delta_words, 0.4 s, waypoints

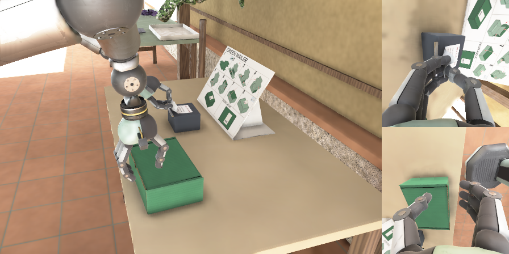R -112 463 663, 8 100 2, -93 8 -37, 56, tips 0 -38 145, 23 36 146, 0 36 147, -23 36 146. L -85 521 1193, 68 71 20, 68 -70 22, 0, tips 0 5 143, 23 1 143, 0 -10 147, -23 1 143. Base. Camera 631, 1 47 88, 100 -1 0

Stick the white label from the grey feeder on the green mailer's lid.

R right 0 tipaway 0 open 1t500500500i500500500m500500500r500500500 L right 24 up 37 away 8 tipaway 0t500491496i500500500m500514495r500501500 B500500500
